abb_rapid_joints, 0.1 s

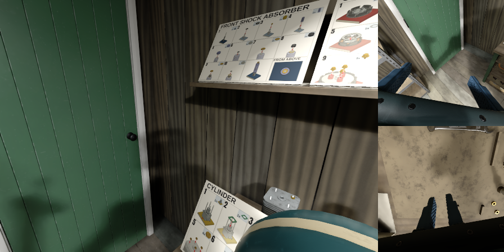R joints -57 11 91 87 -122 95 -2, -185 -610 140, 0 0 -100, -99 -15 0, 20. L joints 29 61 13 131 -92 83 -21, 418 265 499, 68 -51 -53, -73 -55 -41, 110. Torso joints 479. Base. Head -50 17. Camera 89 -71 693, 62 -73 -29, -76 -64 0
T_ROB_R: MoveAbsJ [-57.3,11.5,90.7,86.7,-122.4,95.1,-1.8], vmax, fine, tool0;
T_ROB_R: g_MoveTo 20.1;
T_ROB_L: MoveAbsJ [29.1,60.9,13.2,130.9,-91.9,82.8,-20.8], vmax, fine, tool0;
T_ROB_L: g_MoveTo 110.0;
Set_torso [479.3];
Set_base [0.0,0.0,0.0];
Set_head [-49.9,16.9];

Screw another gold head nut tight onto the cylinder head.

T_ROB_R: MoveAbsJ [-56.5,7.2,92.3,82.9,-123.6,92.0,-27.9], vmax, fine, tool0;
T_ROB_L: MoveAbsJ [28.9,60.8,13.4,130.9,-92.0,82.8,-20.8], vmax, fine, tool0;
